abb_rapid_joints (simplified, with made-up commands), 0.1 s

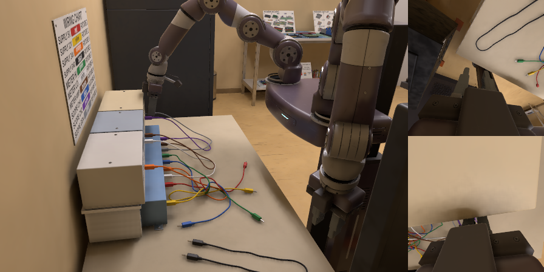R joints 12 59 -14 98 6 27 -17, 555 -286 954, 18 1 -98, 0 -100 -1, 11. L joints 61 21 30 107 -1 33 -37, 200 445 957, -10 -18 -98, 41 -90 12, 32. Torso joints 773. Base. Camera 551 933 1415, -15 -89 -43, -99 16 1
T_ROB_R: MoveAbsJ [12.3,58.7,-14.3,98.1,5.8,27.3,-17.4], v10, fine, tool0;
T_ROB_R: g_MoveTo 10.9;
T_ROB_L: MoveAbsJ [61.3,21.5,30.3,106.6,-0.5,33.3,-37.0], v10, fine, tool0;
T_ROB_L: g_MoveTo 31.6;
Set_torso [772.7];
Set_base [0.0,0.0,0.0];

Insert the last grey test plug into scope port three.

T_ROB_R: MoveAbsJ [12.1,60.3,-14.7,94.9,5.5,28.7,-16.8], v150, fine, tool0;
T_ROB_R: g_MoveTo 0.0;
T_ROB_L: MoveAbsJ [61.0,21.6,30.3,106.4,-0.6,33.4,-36.7], v20, fine, tool0;
